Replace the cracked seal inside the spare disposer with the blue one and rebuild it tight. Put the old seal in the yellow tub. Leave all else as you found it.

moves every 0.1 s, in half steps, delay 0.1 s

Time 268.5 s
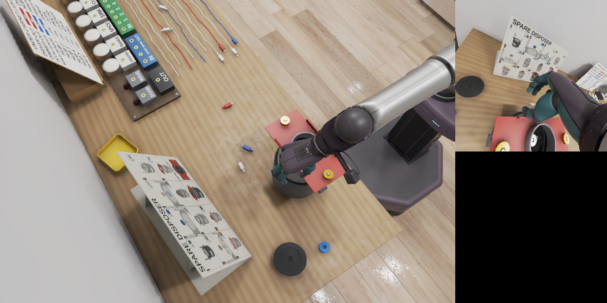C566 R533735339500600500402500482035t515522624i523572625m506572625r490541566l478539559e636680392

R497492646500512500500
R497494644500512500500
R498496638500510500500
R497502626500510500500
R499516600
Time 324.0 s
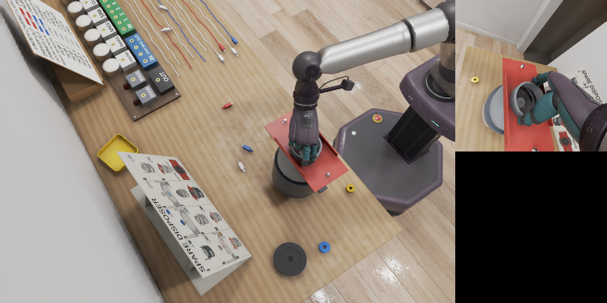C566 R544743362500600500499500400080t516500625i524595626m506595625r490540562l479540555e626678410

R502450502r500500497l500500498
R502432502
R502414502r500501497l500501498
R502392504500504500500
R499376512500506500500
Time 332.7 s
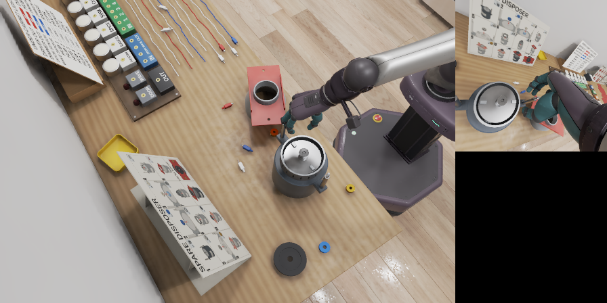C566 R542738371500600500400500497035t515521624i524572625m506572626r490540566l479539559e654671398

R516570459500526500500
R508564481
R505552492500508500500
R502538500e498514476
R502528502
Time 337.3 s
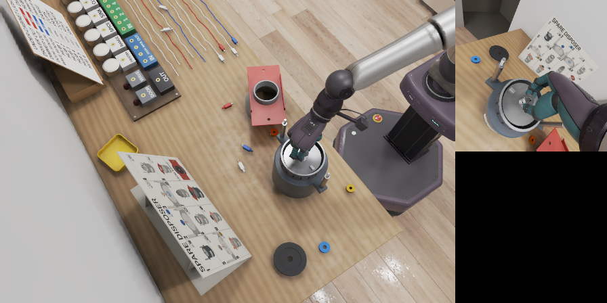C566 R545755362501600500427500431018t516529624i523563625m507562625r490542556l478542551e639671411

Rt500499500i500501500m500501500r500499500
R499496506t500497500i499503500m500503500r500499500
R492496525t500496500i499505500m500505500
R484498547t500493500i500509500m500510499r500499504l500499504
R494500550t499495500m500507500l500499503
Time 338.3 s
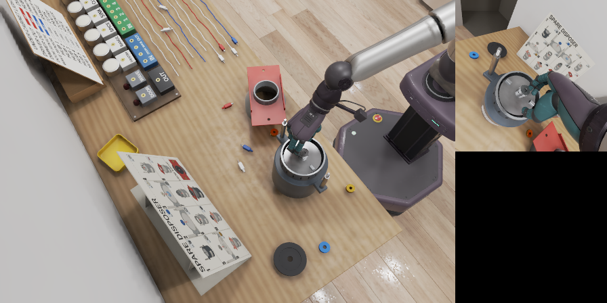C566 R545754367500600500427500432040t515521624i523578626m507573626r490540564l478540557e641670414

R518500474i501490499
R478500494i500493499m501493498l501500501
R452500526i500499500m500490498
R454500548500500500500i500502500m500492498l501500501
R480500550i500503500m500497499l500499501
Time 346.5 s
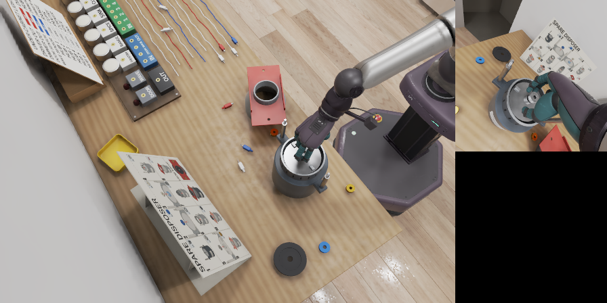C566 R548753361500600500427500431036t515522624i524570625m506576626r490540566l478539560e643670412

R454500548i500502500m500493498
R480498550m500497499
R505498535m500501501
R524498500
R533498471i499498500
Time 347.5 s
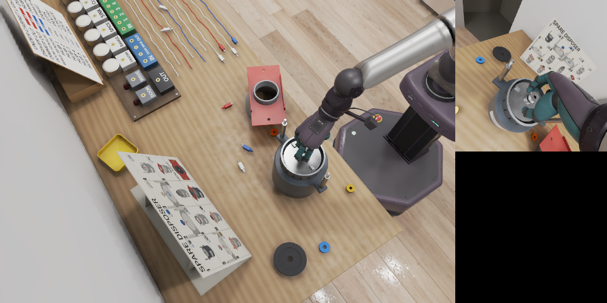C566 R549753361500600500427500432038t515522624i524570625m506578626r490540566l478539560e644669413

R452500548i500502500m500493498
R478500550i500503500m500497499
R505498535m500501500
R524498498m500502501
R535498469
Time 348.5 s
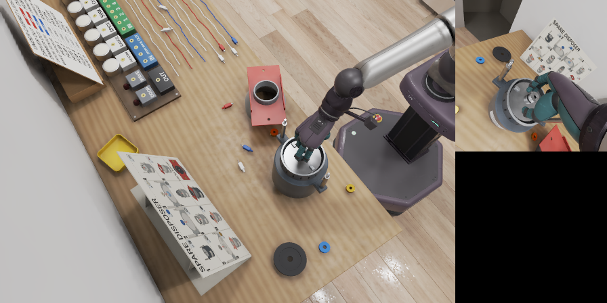C566 R549753362500600500427500432038t515522624i524571625m506578627r490540566l478539560e644669413

R454500548i500502500m500493498
R480498550
R505498535m500501500
R524498498m500502501
R533498469
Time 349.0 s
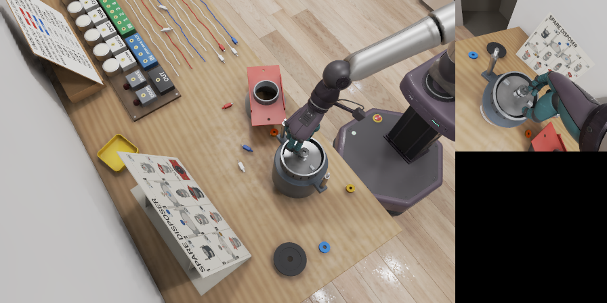C566 R544753368500600500427500431036t515522624i524576626m506571625r490540566l478539560e640670413

R546500456i500495500
R552500454i501493500
R518500474i500490499
R478502494m500493498
R452500526i500501500m500491498
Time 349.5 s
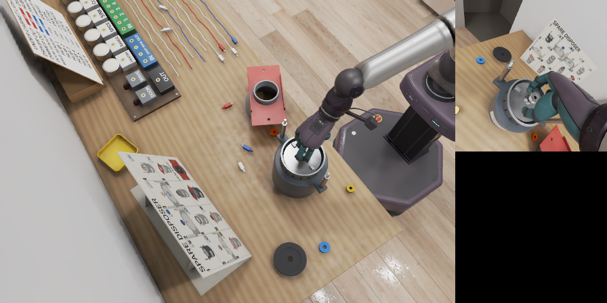C566 R549753361500600500427500431037t515522624i524570625m507578627r490540566l478539560e644669412

R454500548m500493498
R480498550m500497499
R505498535m500501500
R524498500m500502501
R533498469m500502501
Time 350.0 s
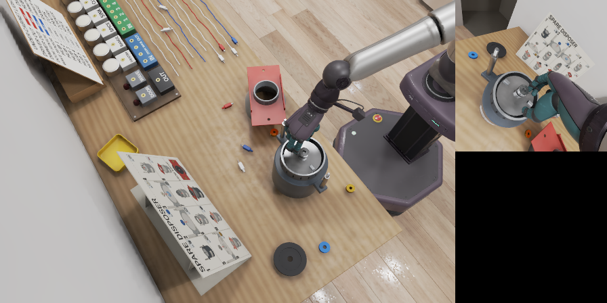C566 R544753368500600500427500431036t515522624i524574626m506571625r490540566l478539560e640670413

R546500454
R555500451i501495499
R530500458
R487500485i502489499
R467500509i501489499
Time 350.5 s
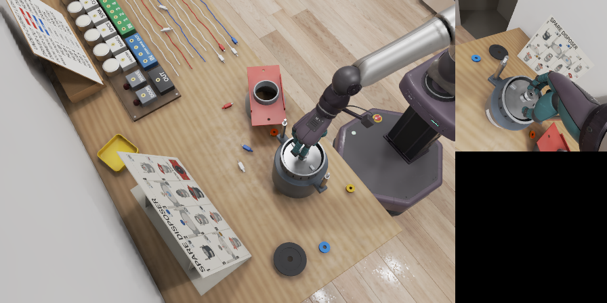C566 R547753364499600500426500433039t515522624i524577626m503575626r490540566l478539560e644669413

R465500535i501491499m503497499
R480498548i499500500
R503500538i499500500m499500500
R522500504i498498499m499500500
R535500471
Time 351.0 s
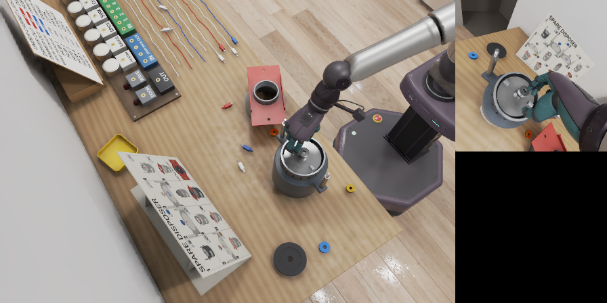C566 R544753368500600500427500432037t515522624i524575626m506572625r490540566l478539560e640670414

R546500456i499494499
R554500453i501492499
R519500472i501489499
R481500490i500492499m501494499
R462500503i500501500m500492498
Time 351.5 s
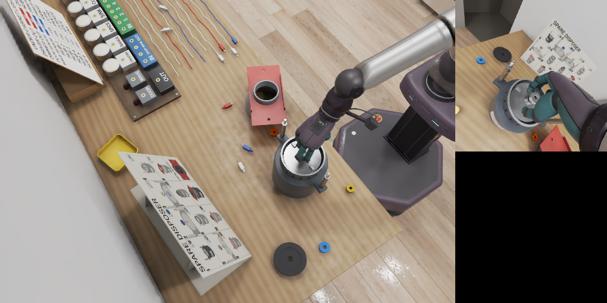C566 R549753361500600500427500431036t515522624i524569625m506577626r490540566l478539560e644669413

R471500506i500504501m500494499
Rm500498500
Rm500501500
Rm500502500
R500500502
hold
Rt500505500i500494500m500496500
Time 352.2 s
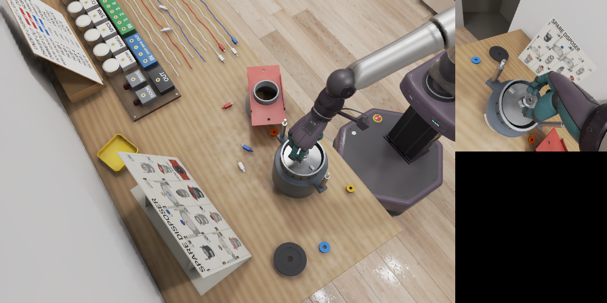C566 R545754362500600500427500431035t515522624i524572626m506572625r490540566l478539560e640671412

hold
Rt500505500i500494500m500496500
Rt500504500i500494500m500496500
Rt500504500i500494500m500496500
Rt500499500i500499499m500496500
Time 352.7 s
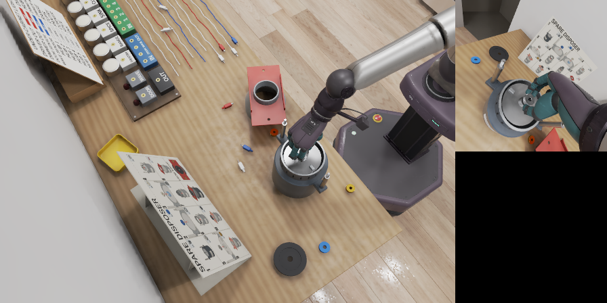C566 R545754362500600500427500431023t515527625i524564626m506567625r490540566l478539560e640671412

Rm500496500
Rm500496500
Rt500505499i500498500m500499500
Rt501511497i499495499m500497498r500500498l501500498
R502498502t501511498r500500497
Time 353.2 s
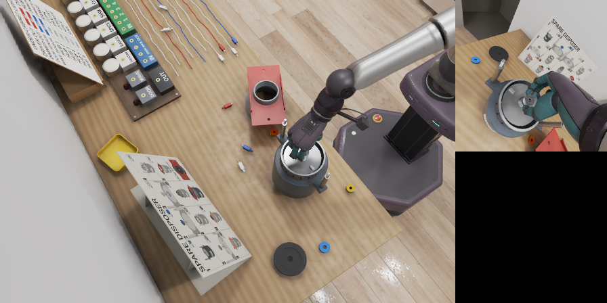C566 R545754362500600500427500431022t515527624i524564625m506564625r490540566l478539560e640671412

Rt501511498i499494499m500496498r500500497l501501497
R502494502t501512497i499493498m500495498r500500497
R502492502t501513497i499492498m500494498r500500497l501500498
R500492502t501514497i499491498r500500497l500500498
Rr500500497l500500498
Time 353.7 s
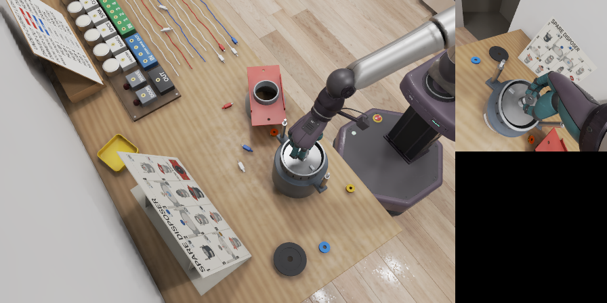C566 R545753362500600500427500431020t515528624i524563625m507563625r490540561l479540556e640671412

Rt501514496m499494498l500500498
Rr500501497l500501498
R502496502
hold
Rt502514496r500501499l500501498
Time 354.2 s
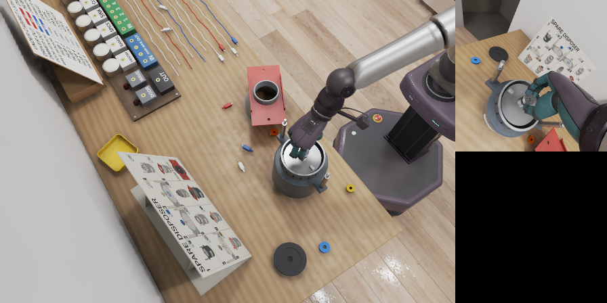C566 R545753362500600500427500431019t515529624i524563626m506563625r490541557l478541552e640671412

hold
hold
R502490502t502513496i498492497r499501499
R502482502
R503470508
R508464519500498500500t501512497m500496499
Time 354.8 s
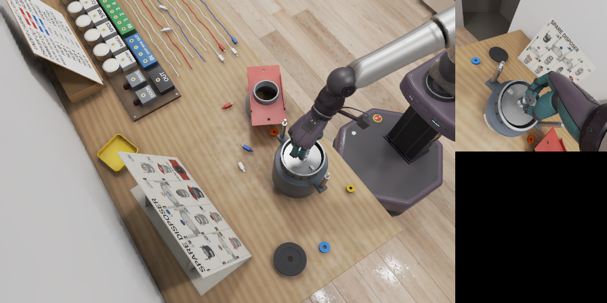C566 R545751362500600500427500431019t515528624i524563626m506563625r490542556l478542551e641670412

R516470542500496500500
R526482567500492500500
R538500594500490500500
R546514610500488500500
R550526621500486500500
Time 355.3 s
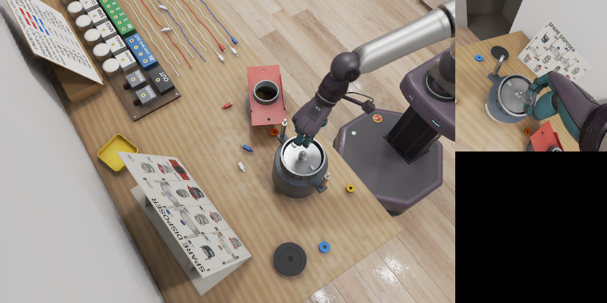C566 R549747373500600500430500428020t515528624i523563625m506563625r490542556l478542551e647667420

R548536621500484500500
R541550602500484500500
R535566581500484500500
R525590556500484498500e470508501
R517612540500484498500
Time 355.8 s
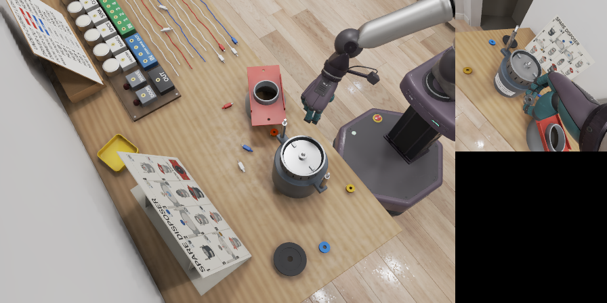C566 R557755393500600500438500422020t515528624i523563625m506563625r489542556l478542551e650665425

R510628525500484498500
R507636517500484500500
R507632511500486500500
R505622508500488502500m500495498r500501500
R505602507500490502500t502515496i499491497
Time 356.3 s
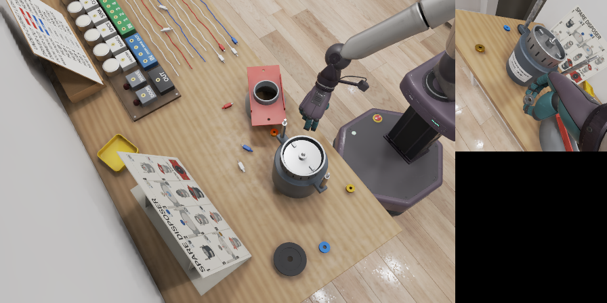C566 R559781398501600500447500415020t515528624i523563625m506563625r490542556l478542551e636670425

R504582504t502516496i499490497m500494498
R504558502t502517495m500493497
R502538502t501512497i499492497m500496498
R502520502
Rm500496499
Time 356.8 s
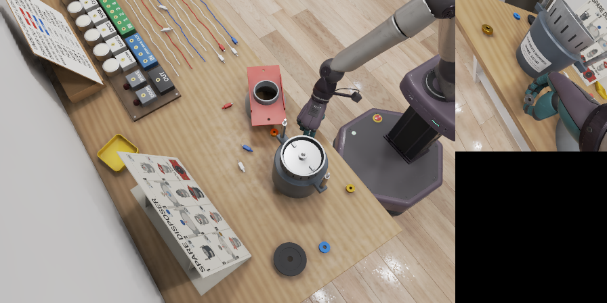C566 R560798399500600500451500413019t515528624i524563625m506563625r490543556l478542551e624676427

hold
hold
hold
hold
hold
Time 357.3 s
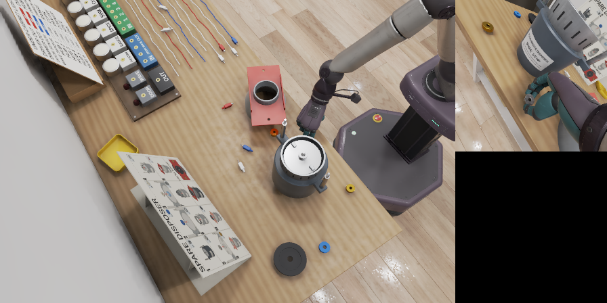C566 R560799399500600500451500413019t514528624i524563625m506563625r490543556l478542551e623677428

R502498498
hold
hold
R502500500t501506499i499496499m500498499
R502496500500498500500t500499500i500499500m500499500
R502482500t500498500i500502500m500502500
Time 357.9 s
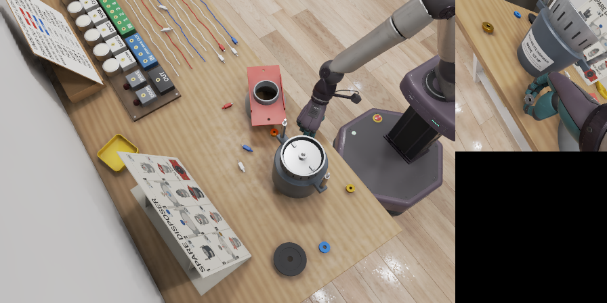C566 R560799399500600500451500413020t514528624i524563625m506563625r490543556l478542551e623677427

R502460500500500500500t500496500i500504500m500505500
R500434500500504500500t500495500i500507500m500509500r500499502l500499501
R500412500500508500500t501496500i500506500m500506500r500498505l501498505
R500392500500514500500t501499500r500499504l500499504
R500378498500518500500r500497504l501498504
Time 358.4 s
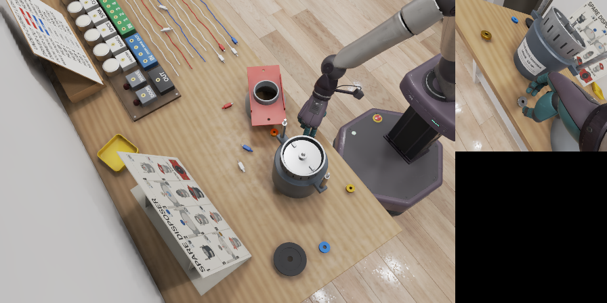C566 R560790399500600500450500414033t514522624i524570625m506571626r490542558l478540552e630673427

R500368496500524500500r500498504l501499504
R499366492500526500500l501500504
R495374484500526500500
R490386473500526500500r500500502
R480406452500526500500l500500501
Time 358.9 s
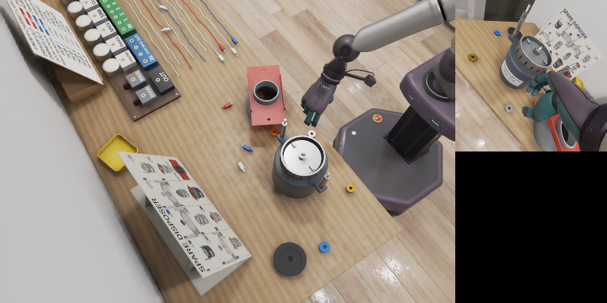C566 R559764397500600500437500422033t515522624i524571625m506571625r490540564l479539559e648666426

R472426429500526500500r500501501
R464446406500526500500
R457460390500526500500
R456470384500526500500e471514443
R456478388500524500500e468518435
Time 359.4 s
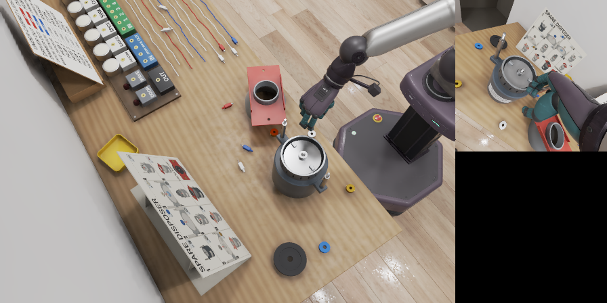C566 R553749382500600500424500435033t515522624i524571625m506571625r490540566l479539560e652666422

R463492400498520500500
R471506419498514502500
R480528448498510502500
R490546473500506502500
R495550490
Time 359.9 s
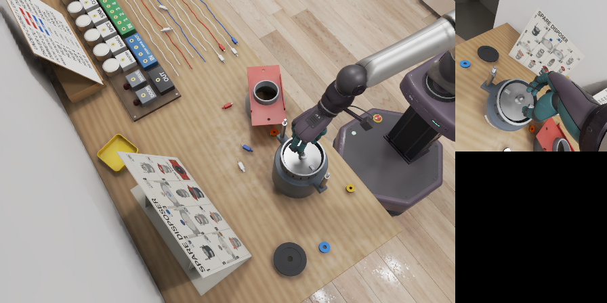C566 R546749363501600500416500446033t515522624i524571625m506571625r490540566l479539560e646669410

R500548498
R500536500
R502530502
hold
hold
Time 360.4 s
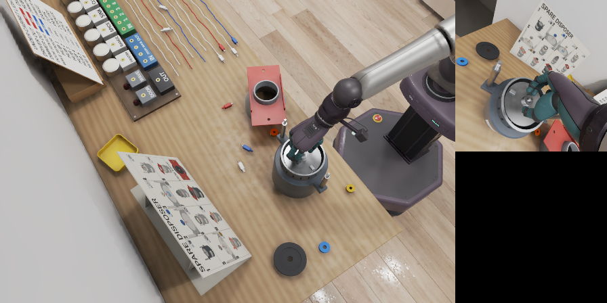C566 R545758361500600500415500447033t515522624i524571625m506571625r490540566l479539560e642671408

hold
hold
R500498504t500505500i500496500m500495500
hold
Rt500505500i500496500m500495500
Rt500505500i500496500m500495500
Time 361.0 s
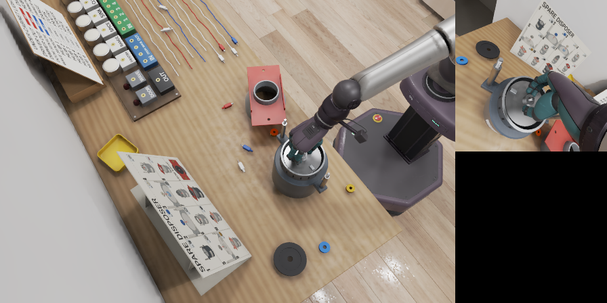C566 R545759361500600500415500447027t515526624i524568625m506568626r490540566l479539560e642671408

Rt500505500i500496500m500495500
Rt500499500i500496500m500494500
Ri500496500m500500499
Ri499495500m500500499
Rt500503499i499500500m500498499
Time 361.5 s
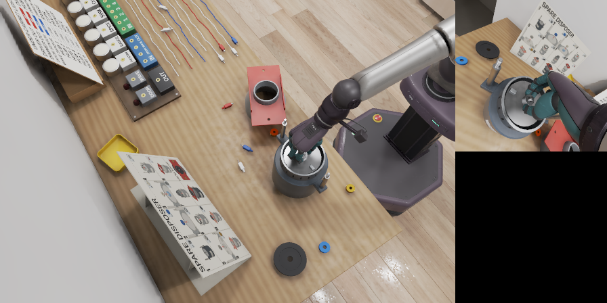C566 R545759361500600500415500447021t515527625i524563625m506563626r490540566l479539560e642671408

Rt501514496i499495498m500492497r500500499l500500499
Rt502525492i498489496m499487495r500500497l500500497
Rt502524492m499487495l501500497
R502490502t502521493r500500497
R500478502m500488495r500500497l501501498
R500462502t501521493l501500498
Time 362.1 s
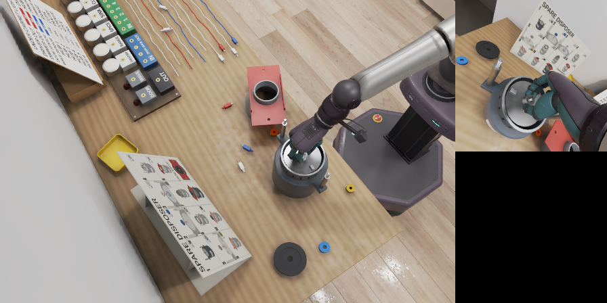C566 R545759361500600500415500447017t515530624i523561625m506562625r490540563l479539557e642671408

R502446502t502524492i498489496m500487494r500500497l500500498
R502424502500502500500t502527490i498487495m500485493l500500498
R504404500500504500500t502530488i498486494m499484492r500501497l500500498
R510392495500506500500i498486495l500501498
R519392486500506500500t503530488i498487495r500501498l500501498
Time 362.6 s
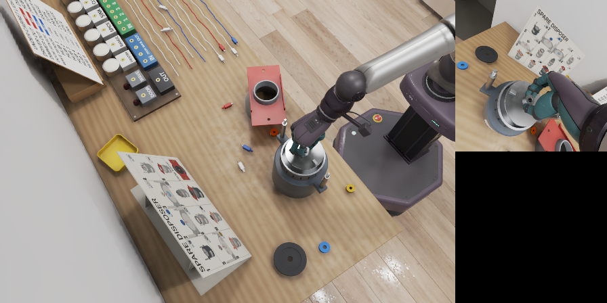C566 R545748361500600500415500448016t515530624i524560625m507562625r490540559l479540553e646669409

R535408473500506500500r500501499
R550428456500508500500
R572452436500508500500m500483492r500501499l500501499
R589472422500510500500
R600488410500512500500
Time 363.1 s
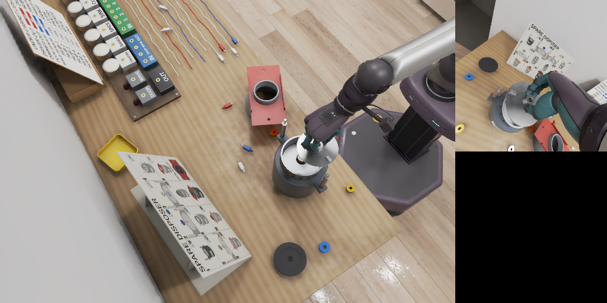C566 R552731355500600500412500452016t514530624i524560625m505562625r490542557l478541551e653667411

R604502409500514500500
R600524412500514500500
R591548422500514500500
R574578436500514500500
R561600449500514500500e518514451
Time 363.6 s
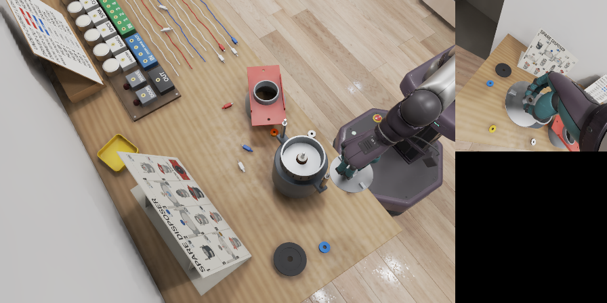C566 R573733336500600500408500460016t514530624i524560625m506562625r490542556l478542551e662666409

R546618462498514500500e515518441
R537628469498514500500
R532634475498514500500
R530636479500512500500
R530636479500512500500
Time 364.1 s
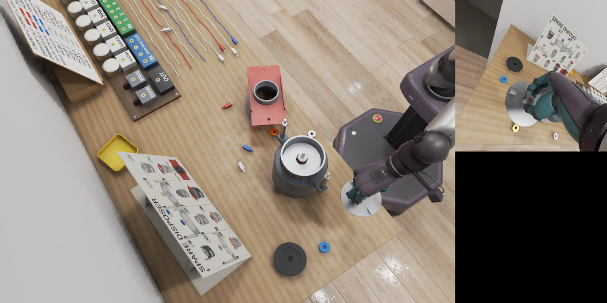C566 R582757327500600500405500470016t514530624i524560625m506562625r490542556l478542551e665670397

R528634478500512500500
R526628482500510500500
R522620484500508500500
R515602491500506500500
R510580495
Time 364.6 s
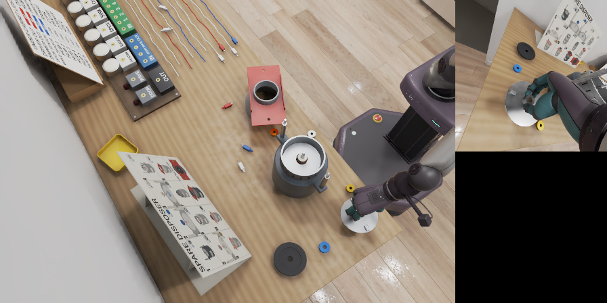C566 R588785322500600500403501477016t514530624i524560625m506562625r490542556l478542551e667680379

R504556500
R502536502498502500500
R502518502
R502506502
hold
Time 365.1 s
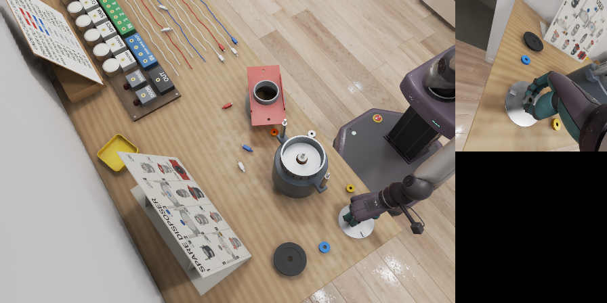C566 R589798321501600500402501479016t514530624i524560625m506562625r490542556l478542551e668687371

hold
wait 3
R500498504t505529488m499482491r499501500
hold
hold
Rt502515495i499494498m501491496
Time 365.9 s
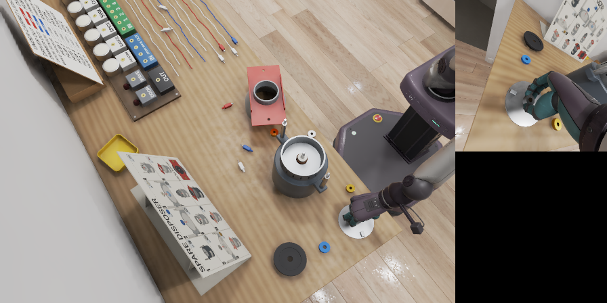C566 R589798321500600500402500479015t515530624i524560625m504561625r490543556l478542551e668687371

R502496502500498500500t499500500i500499500m501500500r501500500
R502478502t499498500i500502500m501503500
R500456504t499497500i500504500m500504500
R495426508500498500500t500492500i500510500m500510500r500499502l500499501
R487404515500496500500r499500504l501497503
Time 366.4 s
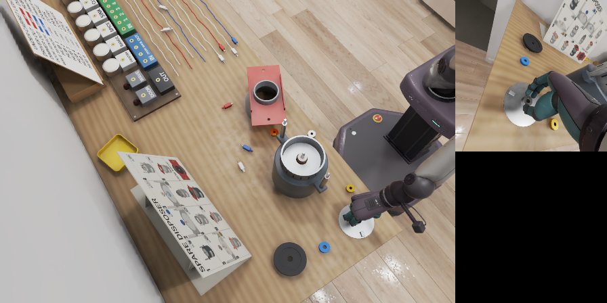C566 R589794321500600500402500479023t515526624i524564625m505565625r491543556l478542551e668686372

R478384524500492500500t500496500m501505500r499499504l501498505
R469372531500490500500r500497504
R463364537500488500500i499501500r500498504l500500502
R460362541500486500500r500498503l500500502
R458362541500484500500r500500502
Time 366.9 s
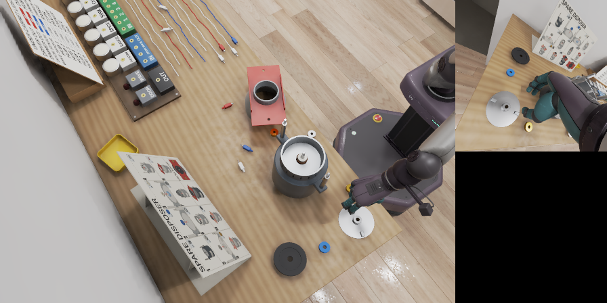C566 R583770326500600500404500473036t515521624i524572625m506572625r490540563l479539556e665674388

R458364542500484500500r500500502l500500502
R454366546500484500500
R449372550500484500500r500500502l500500502
R438390561500484500500r500501501
R428414570500484500500l501500501
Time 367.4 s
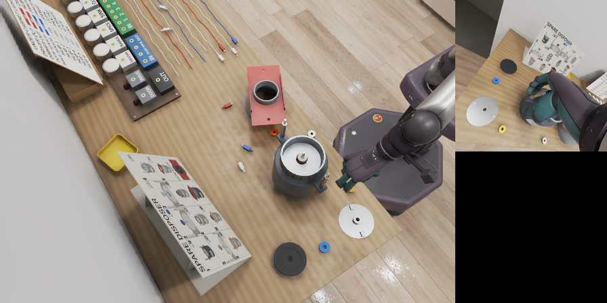C566 R574743335500600500408500462036t515521624i523572625m506572625r490540566l478539559e661667405

R414450583500484500500
R406482590500484500500
R401518594500486500500
R406546590498486502500
R419570579498488502500
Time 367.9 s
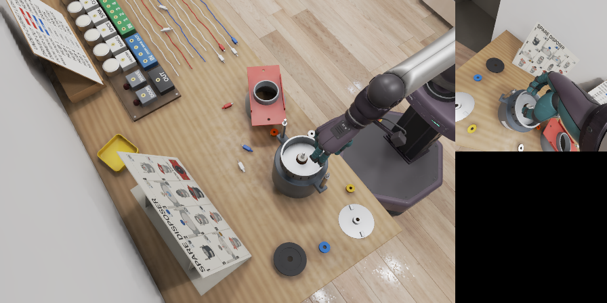C566 R556737352501600500412501452036t515521624i523572625m506572625r490540566l479539559e655667410

R434584564500490502500
R458592542500494500500
R478592522
R493580511
R500562504
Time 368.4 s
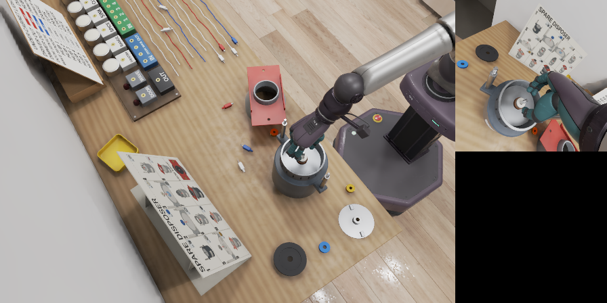C566 R545754362501600500415501447036t515521624i523572625m506572625r490540566l479539559e643670410

R502546504
R502532502
R502520502
hold
hold
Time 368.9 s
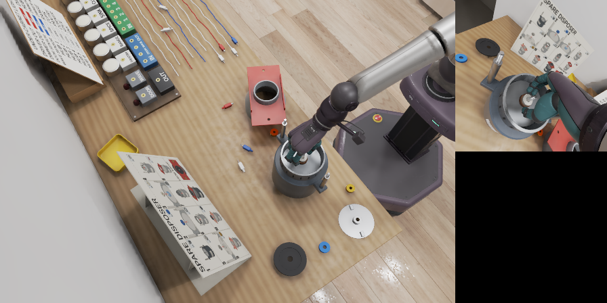C566 R545763362501600500415501447036t515521624i523572625m506572625r490540566l479539559e640672409

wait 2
R502498500t500505500i500496500m500495500
R502498498
Rt500505500i500496500m500495500
R502498500t500504500i500496500m500495500
Rt500504500i500496500m500495500
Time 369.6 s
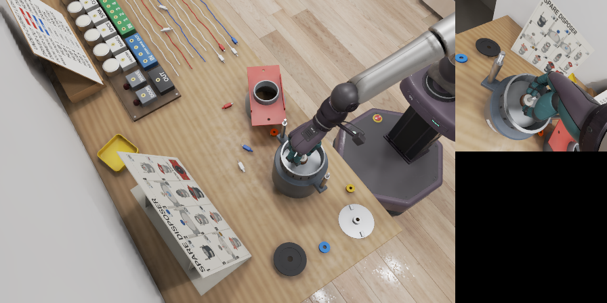C566 R545763361501600500415500447027t515526624i523568625m506567625r490540566l479539559e640672409

Rt500504500i500496500m500495500
R502498502t500499500i500496500m500500499
Rt500501500i501500500m500498499
Rt500507498i500499499m500496498r500500499
R502498502t501513497i499497499m500493498r500500497l500500497
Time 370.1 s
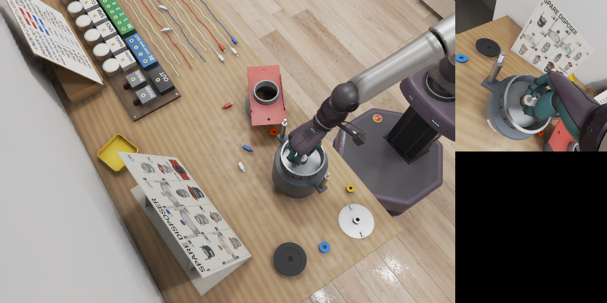C566 R545763361500600500415500447023t515526625i524564625m506565625r490540566l479539559e640672409

R502490502t501514496i499495498m500492497
R502480502i499494499r500500497
R502466502m499491497r500500497l501501498
R502452502t501509498i499496499m499493498l501501498
R502434500r500500497l501501498
